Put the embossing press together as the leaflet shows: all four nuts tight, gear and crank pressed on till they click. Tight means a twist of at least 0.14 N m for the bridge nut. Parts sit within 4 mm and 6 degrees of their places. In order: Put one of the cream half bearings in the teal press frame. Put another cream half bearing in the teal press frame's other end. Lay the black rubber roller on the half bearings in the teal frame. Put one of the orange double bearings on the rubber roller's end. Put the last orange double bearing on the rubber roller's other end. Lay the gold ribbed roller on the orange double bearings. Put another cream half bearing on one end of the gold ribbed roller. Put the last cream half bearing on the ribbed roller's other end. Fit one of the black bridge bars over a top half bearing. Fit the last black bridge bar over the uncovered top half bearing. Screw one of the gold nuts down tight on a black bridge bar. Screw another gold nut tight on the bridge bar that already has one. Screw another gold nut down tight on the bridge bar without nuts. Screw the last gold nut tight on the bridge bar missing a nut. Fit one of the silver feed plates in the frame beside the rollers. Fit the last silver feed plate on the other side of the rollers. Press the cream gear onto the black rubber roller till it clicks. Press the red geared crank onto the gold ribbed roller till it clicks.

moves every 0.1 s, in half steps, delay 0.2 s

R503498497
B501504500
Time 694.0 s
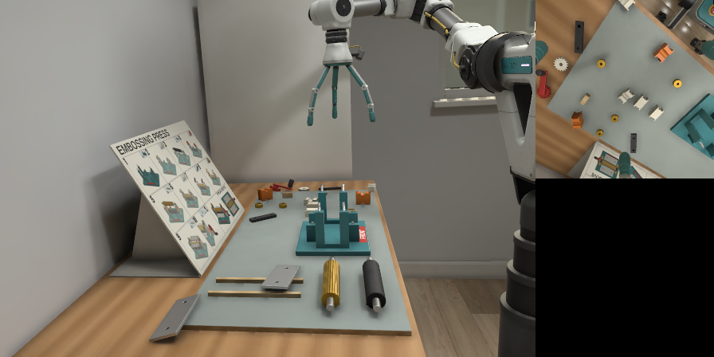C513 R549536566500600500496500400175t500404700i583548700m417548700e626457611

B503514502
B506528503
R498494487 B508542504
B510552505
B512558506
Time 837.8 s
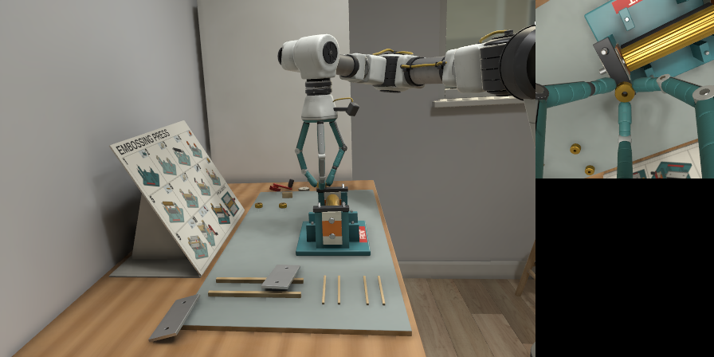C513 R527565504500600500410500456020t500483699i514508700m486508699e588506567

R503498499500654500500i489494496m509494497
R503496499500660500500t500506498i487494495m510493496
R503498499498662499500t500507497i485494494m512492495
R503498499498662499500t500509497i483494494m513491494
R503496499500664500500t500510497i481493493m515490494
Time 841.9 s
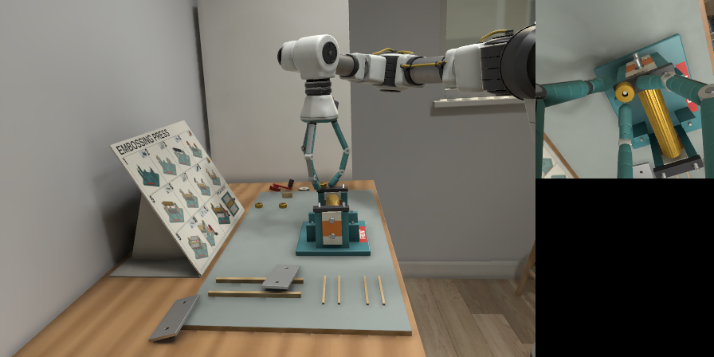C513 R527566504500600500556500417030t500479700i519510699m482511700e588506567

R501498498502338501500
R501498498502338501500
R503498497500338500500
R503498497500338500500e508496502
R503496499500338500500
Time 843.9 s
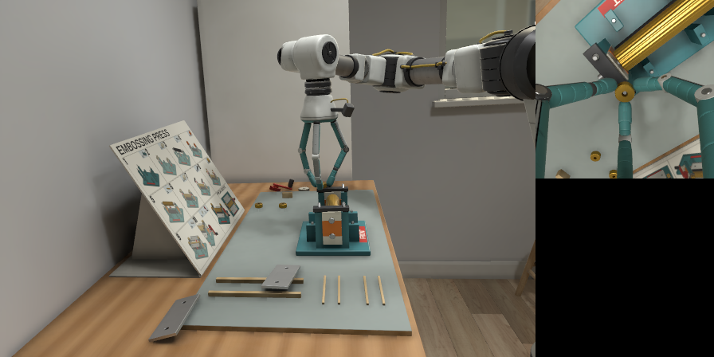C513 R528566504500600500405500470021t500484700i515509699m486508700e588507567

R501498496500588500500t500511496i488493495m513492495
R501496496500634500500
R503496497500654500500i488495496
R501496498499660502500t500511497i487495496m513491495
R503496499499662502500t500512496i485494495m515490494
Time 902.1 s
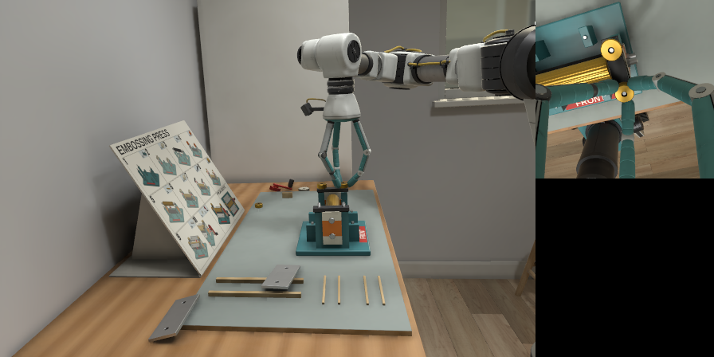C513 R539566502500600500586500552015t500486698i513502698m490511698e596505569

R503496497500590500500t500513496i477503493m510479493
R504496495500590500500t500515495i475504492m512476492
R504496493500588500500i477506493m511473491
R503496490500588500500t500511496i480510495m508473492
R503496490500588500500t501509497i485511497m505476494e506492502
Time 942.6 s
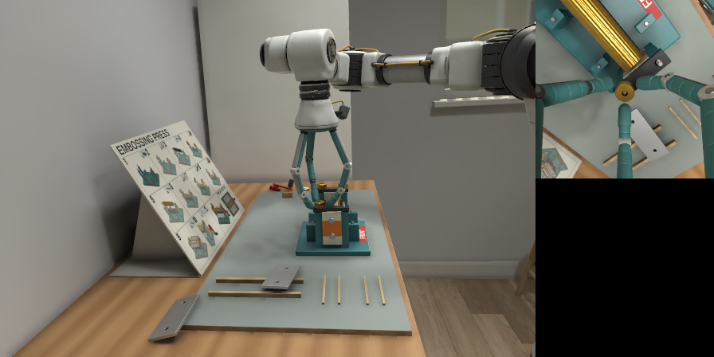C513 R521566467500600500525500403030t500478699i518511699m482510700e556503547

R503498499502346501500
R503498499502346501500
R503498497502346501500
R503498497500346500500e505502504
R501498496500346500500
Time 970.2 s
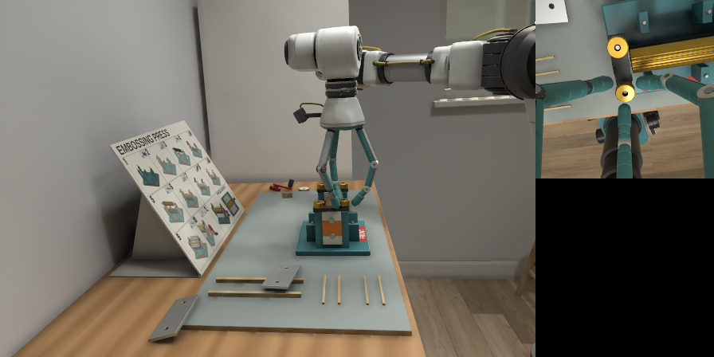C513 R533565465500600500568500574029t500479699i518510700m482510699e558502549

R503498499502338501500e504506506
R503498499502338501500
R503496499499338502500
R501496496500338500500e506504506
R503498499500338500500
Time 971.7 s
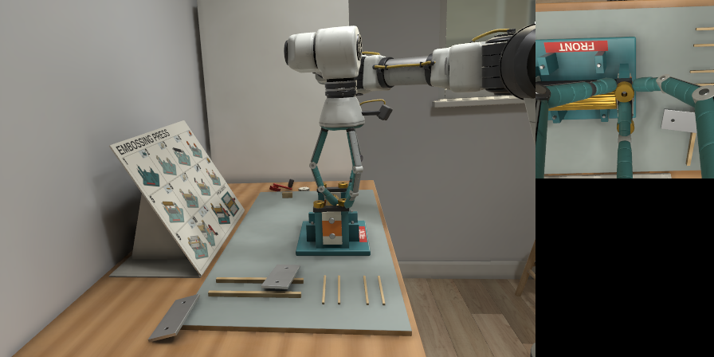C513 R533565465500600500437500422020t500484699i514508700m486508699e557506549

R501498498500634500500
R503498499500654500500i488495496
R503496499500660500500t500508497i486495495m511492496e508492507
R503498499500662500500t500509497i484494495m512491495
R503496499500662500500t500511496i482493493m514489494
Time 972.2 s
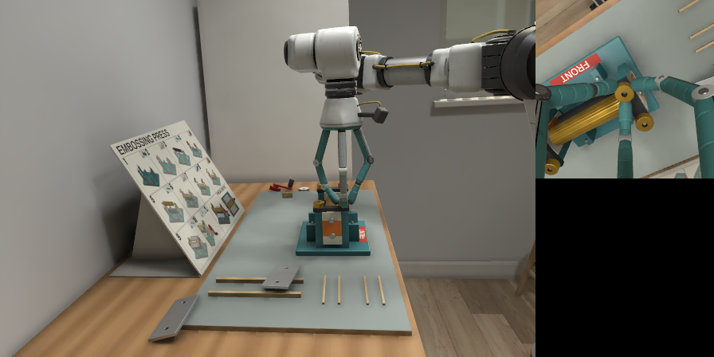C513 R533565465500600500403500477016t500485698i513506699m488508698e557505549

R503498499500664500500i482493493m515489493
R503498499500664500500i482493493m516489493e506496506
R503496499500664500500
R503496499500662500500
R503496497500662500500e508492509
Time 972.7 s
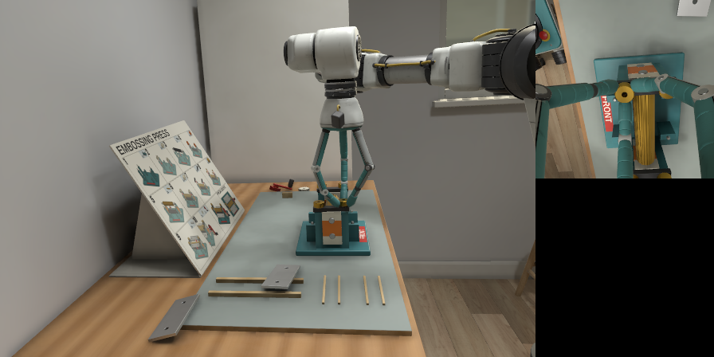C513 R533565465500600500437500577016t500486698i513506699m488508698e558504549

R503498497500664500500
R503498497500664500500i481494493
R503498497500664500500
R503496497500664500500
R503496497500662500500e506494506
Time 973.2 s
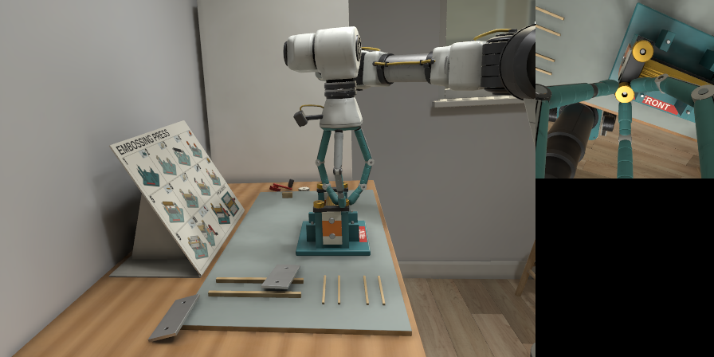C513 R533566465500600500542500591016t500486698i513506699m488508698e558503549

R503496497500662500500
R503498497500662500500
R503498497500664500500
R501498496500664500500e505494504
R501496496500664500500i481495493m515488493
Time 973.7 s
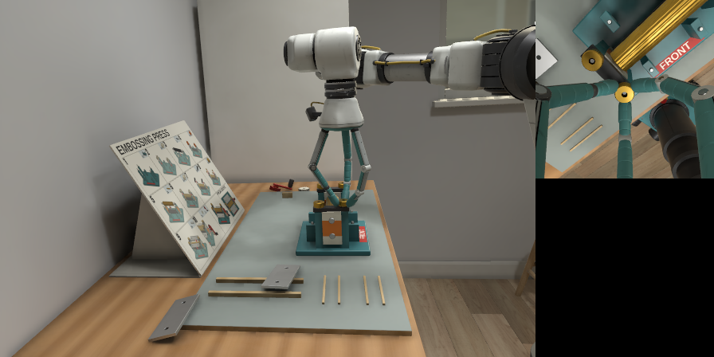C513 R533566465500600500600500502016t500486698i512507699m488507698e558502549

R501496496500664500500
R501498496500664500500e505494504
R501498496500664500500
R501498496500654500500t500508497i487495495m512492495
R501496496500610500500t500503499i496498498m504497498
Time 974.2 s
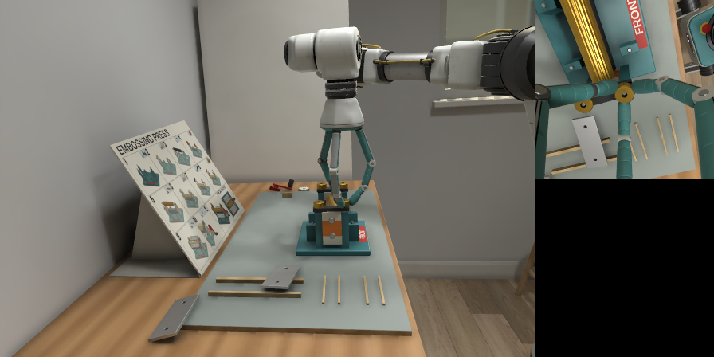C513 R533566465500600500545500411016t500486698i512508699m487507698e558501549

R501496498500560500500t500499500i501500500m500501500
R501496498500522500500t500499500i501501500m499501500
Rt500498500i501502500m498500500
Rt500498500i501502500m498500500
Rt500498500m498501500
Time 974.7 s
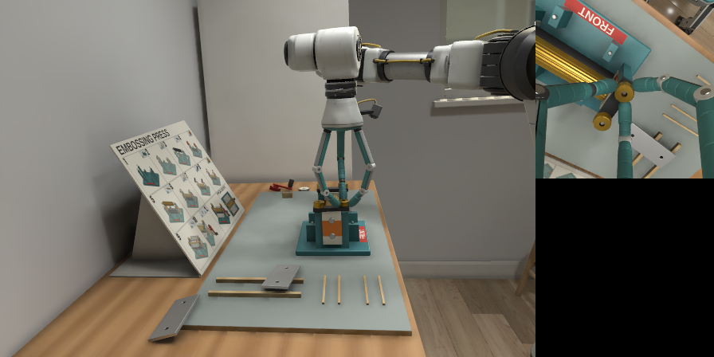C513 R533565465500600500489500401020t500484698i514508699m486508699e558500549

Ri503501500m498501500
Rt500498500m498502500
R503498499500492500500t500498501i503501501m498502501
R503500499500450500500t500498501e508498507
R503500499500402500500
R503498499500364500500t500499500
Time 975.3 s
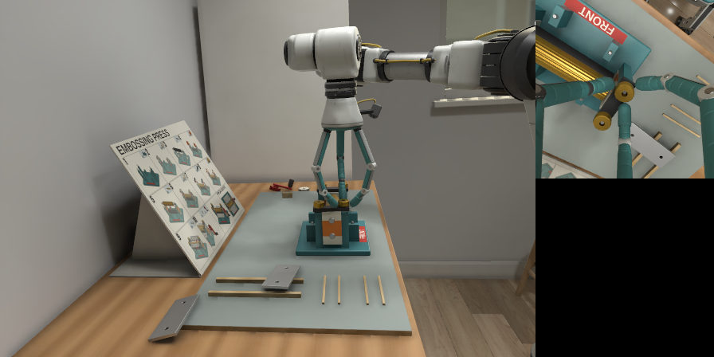C513 R533565465500600500491500400028t500480699i518511699m482510699e558500549

R501498496501348503500
R501498498501340503500e505506504
R503498497501338503500
R503498499502338501500
R503498499500338500500
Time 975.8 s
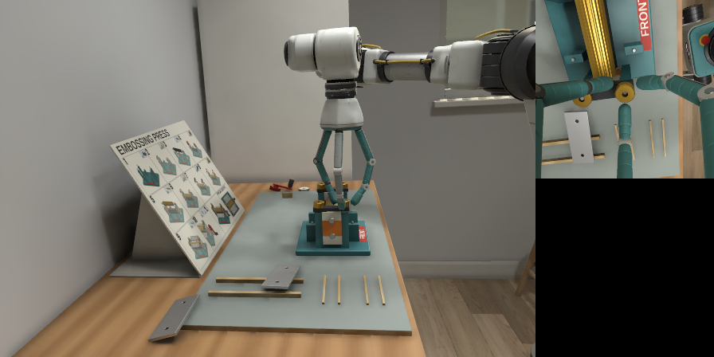C513 R533566465500600500574500433030t500479699i518511700m482511700e558501549

R501498498500338500500e505506504
R501498498500338500500
R503498497502338501500
R503498497501338503500
R503498497499338502500e507504504
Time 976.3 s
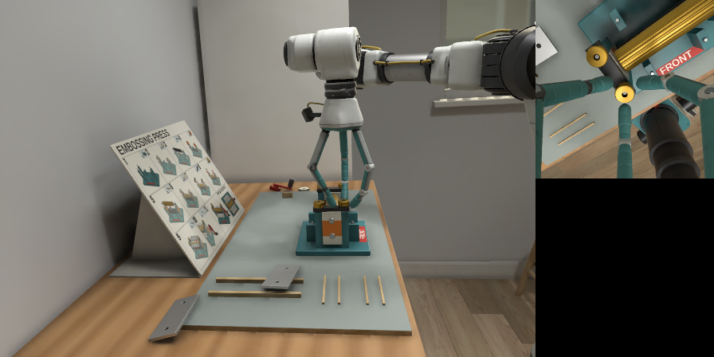C513 R533566465500600500593500537030t500479699i518511700m482511700e558502549

R503498499500338500500
R503496499500338500500
R501498498502336501500
R501498498500336500500
R501498498500338500500e505504504
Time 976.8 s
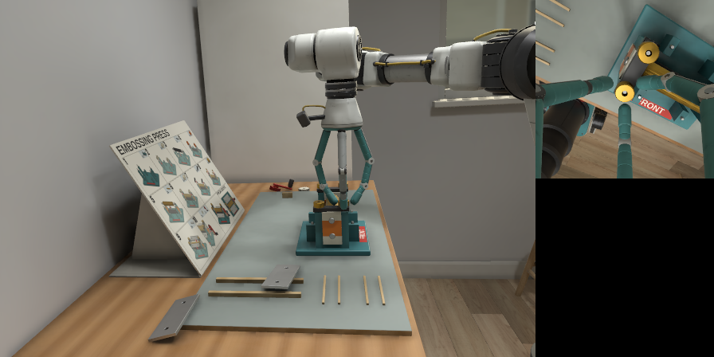C513 R533566465500600500508500600030t500479699i518511700m482511700e558503549

R503498499500338500500
R503498499499338502500
R503498497499338502500
R503498497502338501500e503502503
R503498497502338501500
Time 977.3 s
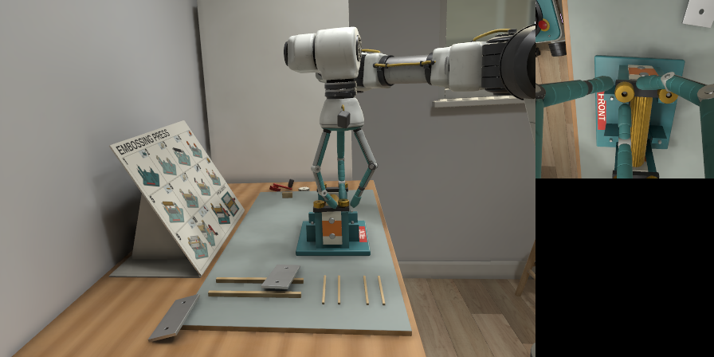C513 R533566465500600499414500551030t500479699i518511700m482511700e558504549

R501496496502336501500t500502501i497498500m502498500
R501498498500336500500t500504501i495497500m504497500
R501498498500346500500t500505500i495497500m504497500
R503498499500388500500t500503499i497498499m503499499
R503498499502444501500t500508497i491495496m509496497
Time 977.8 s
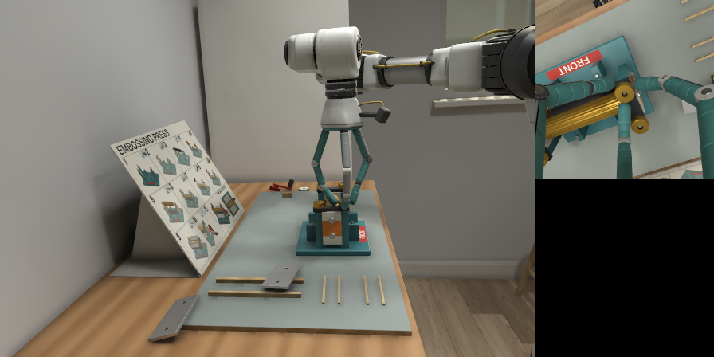C513 R533566465500600500417500445023t500482700i515509700m484509700e558505549

R503498499502522501500t500512496i485491494m515492494e504494506
R501498498500588500500t500510497i487492495m513493495
R501496498500632500500i487492495m513492495
R501496498500654500500t500509497i485494495
R503496499500660500500t500510497i483494494m512490495e508492507
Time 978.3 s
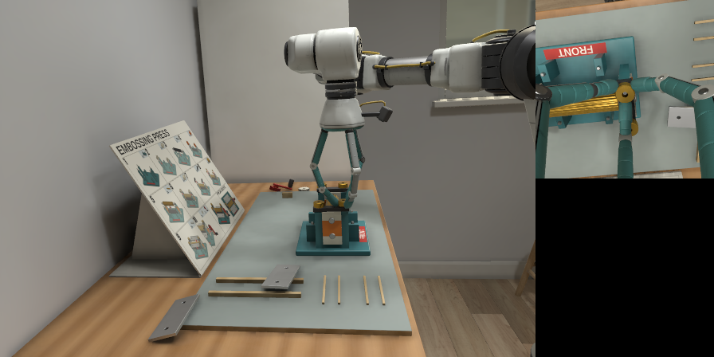C513 R533566465500600500421500438016t500486698i513506699m488508698e558505549

R503496497500662500500t500512496i481494493m514489494
R503496499500664500500t500513495i479493492m516488493
R503498499500664500500
R503498499500664500500t500513496
R503496499500662500500e506496506
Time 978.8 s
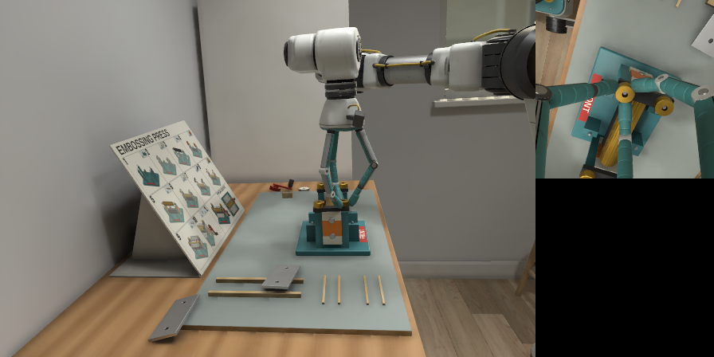C513 R533566465500600500409500542016t500486698i513506699m488508699e558504549

R503496499500662500500
R503496499500664500500
R503498499500664500500e508492507
R503498499500664500500
R503496499500664500500i480494493m516488493
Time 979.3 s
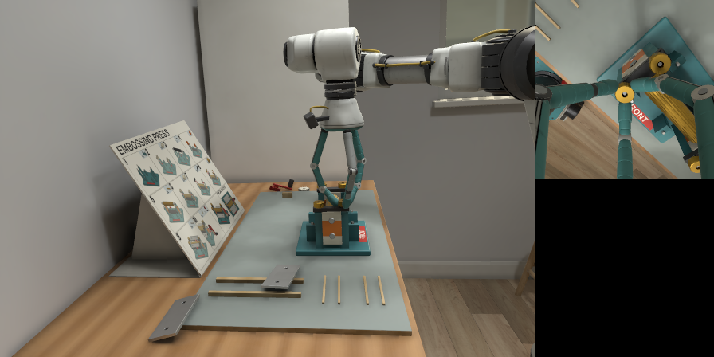C513 R533566465500600500498500600016t500486698i512506699m488507699e558504549

R503498497500662500500
R503498497500662500500e505494504
R503498497500662500500
R503496497500664500500
R503496497500664500500
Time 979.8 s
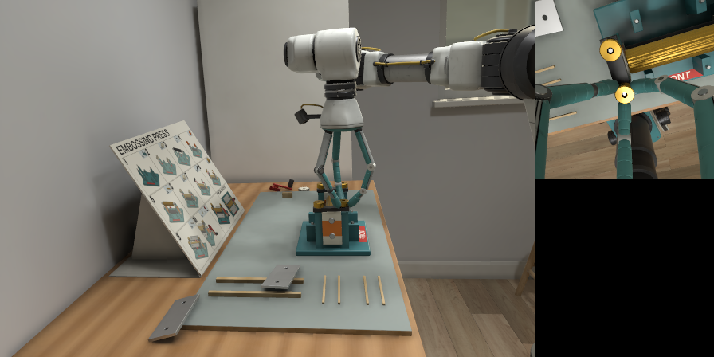C513 R533566465500600500589500546016t500486698i512507699m487507699e558503549

R503498497500664500500e505494504
R503498497500664500500
R501498496500664500500
R501498496500664500500e506492506
R501498496500662500500
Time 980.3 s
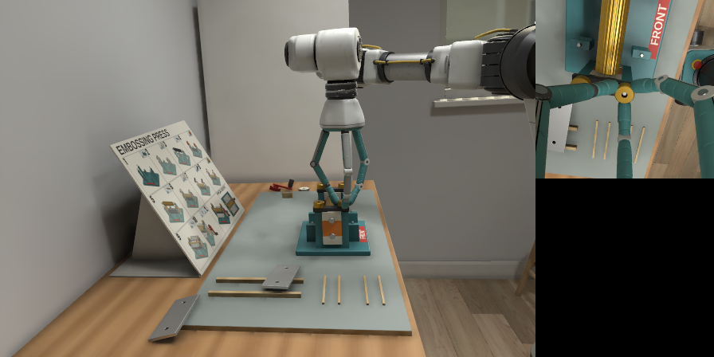C513 R533566465500600500580500440016t500486698i512507699m487507699e558501549

R501496496500654500500t500510497i485496495m513491495
R501498498498610499500t500503499i495498498m505497498
R501498498498560499500t500499500i501500500m499500500
Rt500499500i501501500m499500500
Rt500498500i501501500m498500500
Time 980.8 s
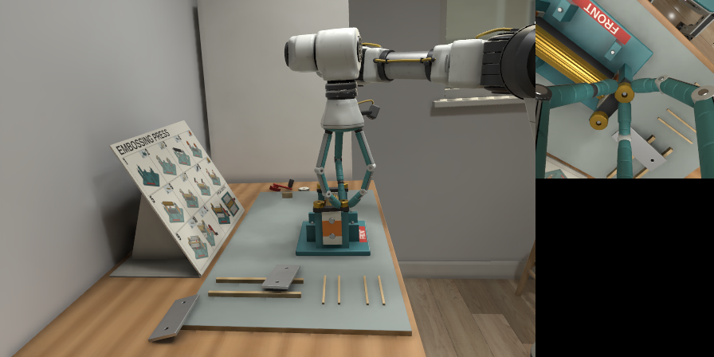C513 R533566465500600500494500400017t500485699i513507699m487508699e558500549

Rt500498500i501502500m498501500
Rt500497500i502502500m496501500
Rt500498500m496502500
hold
R503498499502492501500
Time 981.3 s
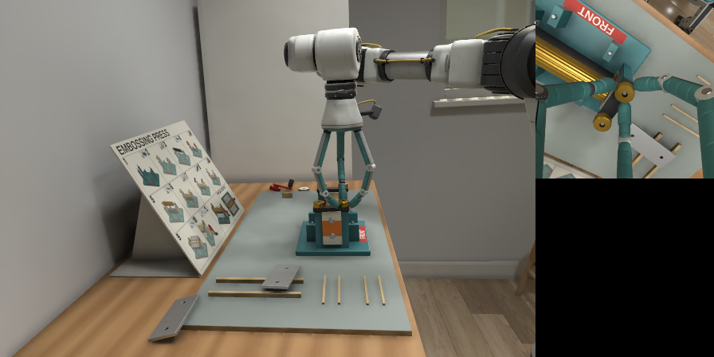C513 R533566465500600499489499401024t500481699i516509699m484509699e559500550

R503496499502450501500m501500500
R501494496502402501500m501500500
R501494496500364500500i501501500e503504503
R501496496500348500500t500499500m499500500
R503496499500342500500t500498501i502501500m499501501
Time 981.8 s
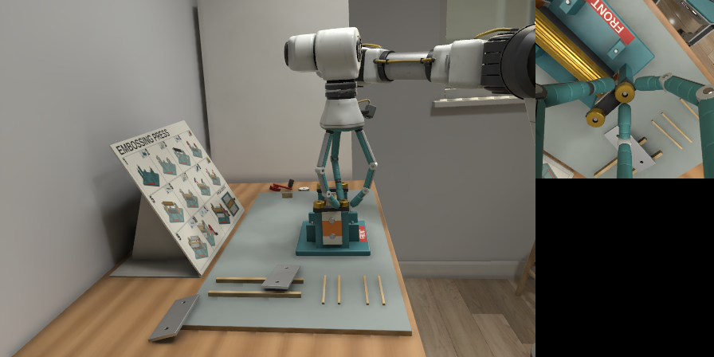C513 R533566465500600500520500402026t500481699i516509699m483510699e558500549

R503498499499338502500e507506504
R503498499501338503500
R503498499501338503500
R503498499502338501500
R503498499502338501500e505504504
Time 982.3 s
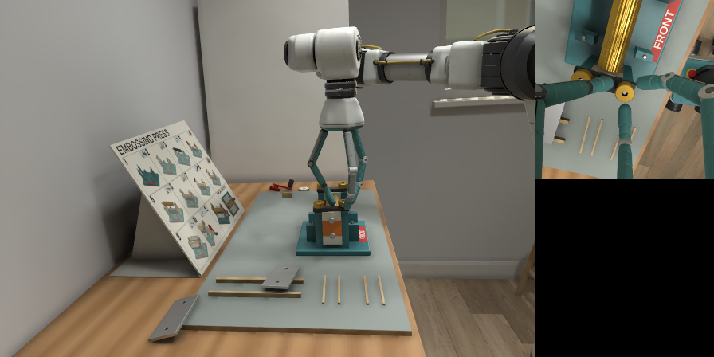C513 R533566465500600500596500472030t500479700i518511699m482511700e558501549

R501498496500338500500
R501498496500338500500
R501498496500338500500
R501498498500338500500e506504506
R503498499500338500500
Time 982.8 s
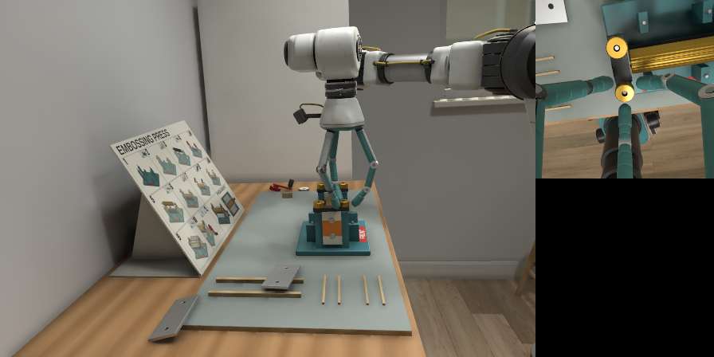C513 R533566465500600500568500573030t500479700i518511699m482511700e558502549

R503498499499338502500
R503498499499338502500
R503498499501338503500
R503498499502338501500e503504503
R503498497502338501500
